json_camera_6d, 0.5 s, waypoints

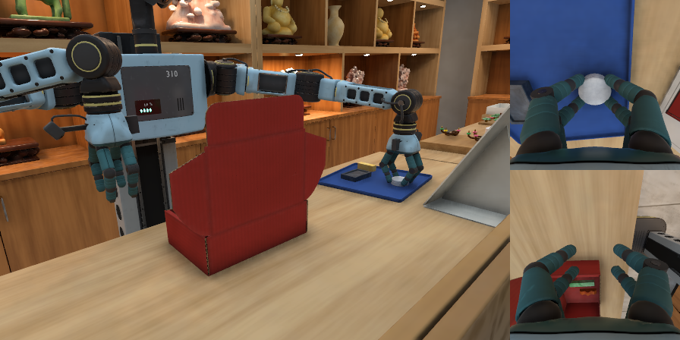R -249 30 609, 4 96 28, -60 -20 77, 50, tips 18 -33 131, 19 33 131, -19 33 131, -19 -33 131. L 424 24 991, 4 96 28, 62 20 -76, 25, tips 19 20 130, 19 -21 131, -19 -22 131, -19 22 131. Base. Camera 342, -4 -96 -28
{"right": {"position": [-0.249, 0.030, 0.609], "rotation": [-0.798, 0.196, -0.570, -0.602, -0.204, 0.772], "gripper": 0.050, "thumb": [0.018, -0.033, 0.131], "index": [0.019, 0.033, 0.131], "middle": [-0.019, 0.033, 0.131], "ring": [-0.019, -0.033, 0.131]}, "left": {"position": [0.424, 0.024, 0.991], "rotation": [0.787, -0.204, 0.582, 0.616, 0.198, -0.763], "gripper": 0.025, "thumb": [0.019, 0.020, 0.130], "index": [0.019, -0.021, 0.131], "middle": [-0.019, -0.022, 0.131], "ring": [-0.019, 0.022, 0.131]}, "base": [0.000, 0.000, 0.000]}

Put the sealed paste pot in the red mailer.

{"right": {"position": [-0.249, 0.030, 0.609], "rotation": [-0.798, 0.197, -0.570, -0.602, -0.203, 0.772], "gripper": 0.050, "thumb": [0.018, -0.033, 0.131], "index": [0.019, 0.033, 0.131], "middle": [-0.019, 0.033, 0.131], "ring": [-0.019, -0.033, 0.131]}, "left": {"position": [0.421, -0.045, 0.971], "rotation": [0.788, -0.205, 0.580, 0.614, 0.198, -0.764], "gripper": 0.010, "thumb": [0.019, 0.005, 0.125], "index": [0.019, 0.001, 0.122], "middle": [-0.019, 0.001, 0.121], "ring": [-0.019, -0.001, 0.122]}, "base": [0.000, 0.000, 0.000]}
